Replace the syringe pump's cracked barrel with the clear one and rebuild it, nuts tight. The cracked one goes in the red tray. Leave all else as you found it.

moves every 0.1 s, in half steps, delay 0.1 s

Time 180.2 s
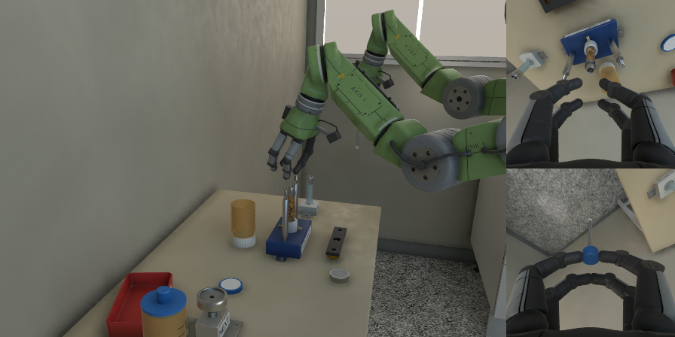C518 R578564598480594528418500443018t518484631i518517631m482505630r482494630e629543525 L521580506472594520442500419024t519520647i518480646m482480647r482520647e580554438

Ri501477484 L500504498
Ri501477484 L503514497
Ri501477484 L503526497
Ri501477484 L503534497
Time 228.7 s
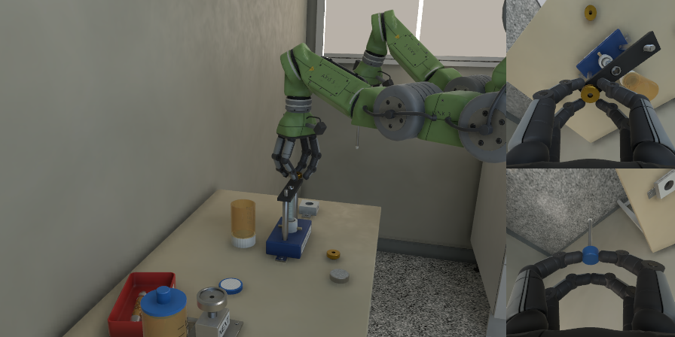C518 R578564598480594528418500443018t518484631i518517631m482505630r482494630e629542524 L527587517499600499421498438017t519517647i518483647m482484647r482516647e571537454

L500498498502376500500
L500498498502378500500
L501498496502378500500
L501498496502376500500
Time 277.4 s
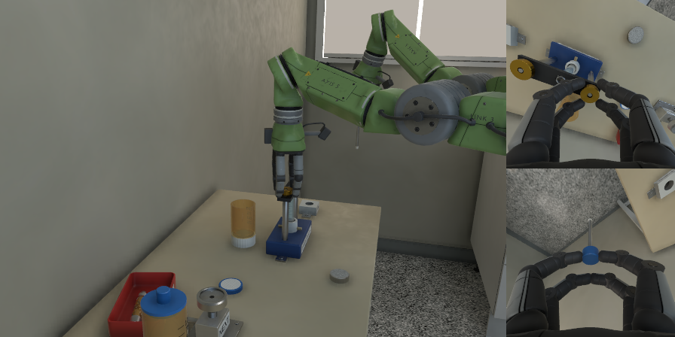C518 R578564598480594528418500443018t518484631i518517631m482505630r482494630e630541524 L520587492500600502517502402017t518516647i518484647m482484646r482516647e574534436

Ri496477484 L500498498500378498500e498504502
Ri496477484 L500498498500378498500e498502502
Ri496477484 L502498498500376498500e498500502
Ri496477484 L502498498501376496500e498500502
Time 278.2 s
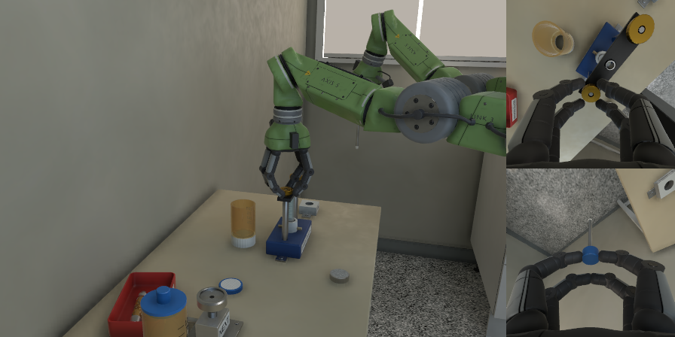C518 R578564598480594528418500443018t518484631i518517631m482505630r482494630e630541524 L520587492500600502593499538017t518516647i518484647m482484646r482516647e574533436

Ri496477484 L500496498500472500500i500505500r500495500
Ri496477484 Lt500499500i500501500m500501500r500499500
Ri496477484 L501500496500508500500t500496498i500506497m500505497r500495497
Ri496477484 L503500497500550502500t500495497i500508496m500507496r500492496
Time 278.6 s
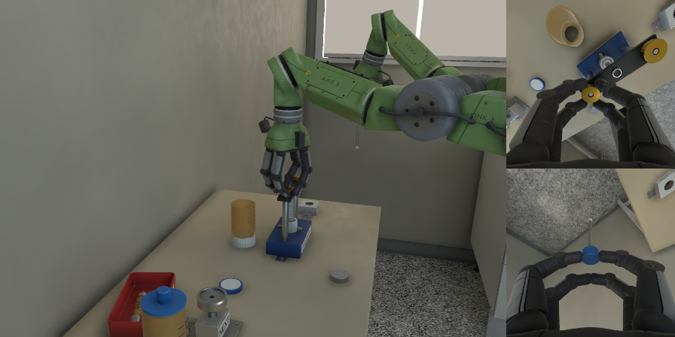C518 R578564598480594528418500443018t518484631i518517631m482505630r482494630e630541524 L520587492500600502582499557009t518513647i518488647m482487646r482512647e574532436

Ri496477484 L501500496500596502500m500506497
Ri496477484 L501498496502620502500t500495498i500508497m500506498r500493497
Ri496477484 L501498496502624502500t500495498i500509496m500507497r500491496
Ri496477484 L503498497501624504500t500493497i500511495m500509496r500489495
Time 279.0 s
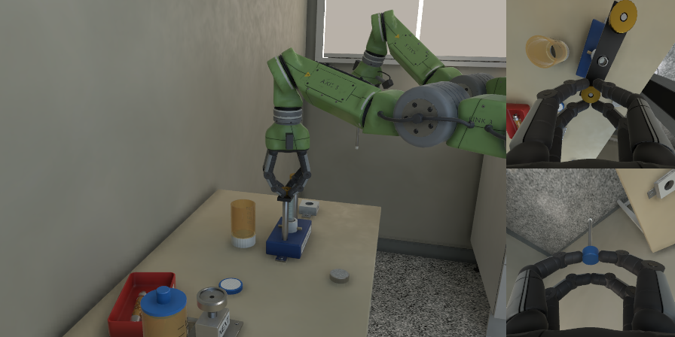C518 R578564598480594528418500443018t518484631i518517631m482505630r482494630e630541524 L520587492500600502600500492004t519510645i518490645m482491644r482509645e574535436

Ri496477484 L503498497499624504500t500492497i500513495m500510496r500488495
Ri496477484 L501498496500624502500t500492496i500514493m500512495r500487494
Ri496477484 L501498496500622502500t500492496i500515493m500513494r500487494
Ri496477484 L501498496500622502500m500512494
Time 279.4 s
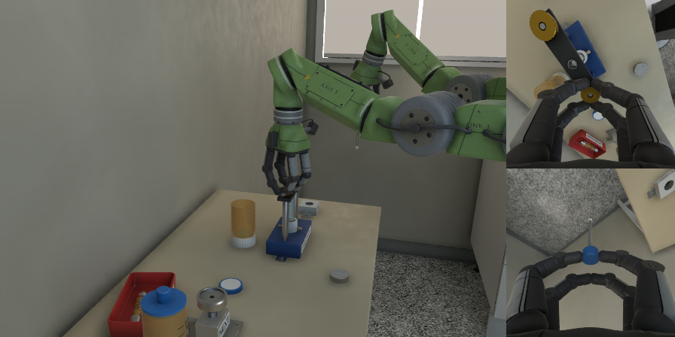C518 R578564598480594528418500443018t518484631i518517631m482505630r482494630e630541524 L520587492500600502556502417001t519508644i518491645m482493644r482507644e574539436

Ri496477484 L503496497500624502500
Ri496477484 L503496497500624502500
Ri496477484 L503498497501624504500
Ri496477484 L503496497501624504500
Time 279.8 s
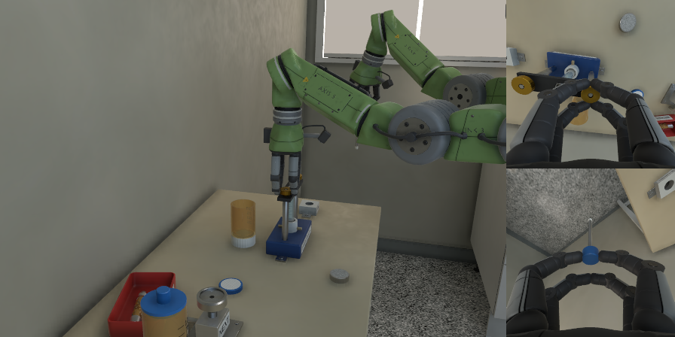C518 R578564598480594528418500443018t518484631i518517631m482505630r482494630e630541524 L520588492500600502471502404000t519507644i518491645m482493644r482507644e573542437

Ri496477484 L501496494500624502500
Ri496477484 L501498494500622502500
Ri496477484 L501498494501622504500
Ri496477484 L501496494501624504500
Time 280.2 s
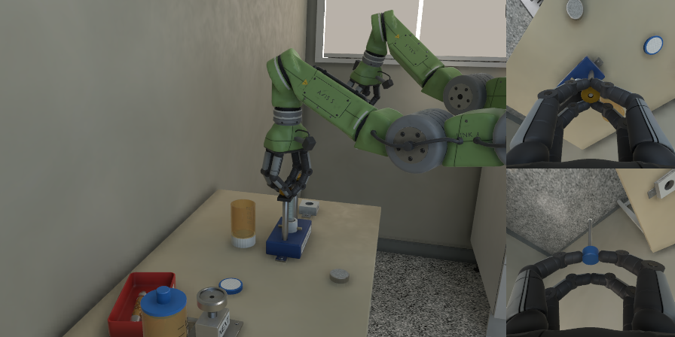C518 R578564598480594528418500443018t518484631i518517631m482505630r482494630e630541524 L520588492500600502407501463000t519507644i518492644m482493644r482508644e573546438

Ri496477484 L501496494500624502500e495502503
Ri496477484e497504505 L501498496500622502500e498492500
Ri496477484 L501498496501622504500
Ri496477484 L501496496501624504500e497504503
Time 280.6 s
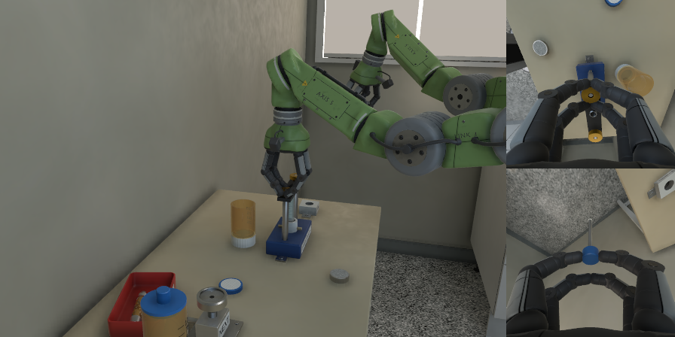C518 R578565598480594528418500443018t518484631i518517631m482505630r482494630e630541524 L520588492500600502413499550000t519507644i518492644m482493644r482508645e572547438

Ri496477484 L501496496500624502500
Ri496477484 L501498496500624502500
Ri496477484 L501498496502616502500
Ri496477484 L501496496502574502500t499497499i500508496m500506497r500491496
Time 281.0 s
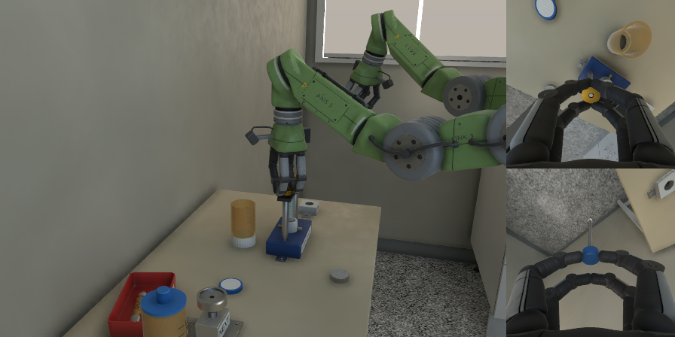C518 R578564598480594528418500443018t518484631i518517631m482505630r482494630e629542524 L520588492500600502485498599000t520507644i518492644m482494643r482508645e572549438

Ri496477484 L501496496502530500500t499504501i500499500m500497501r500501500
Ri496477484 L501496496500506500500t499508503i500493502m500491503r500507502
Ri496477484 Lt499508502i500492502m500490503r500508502
Ri496477484 Lt499507502i500492502m500491503r500508502
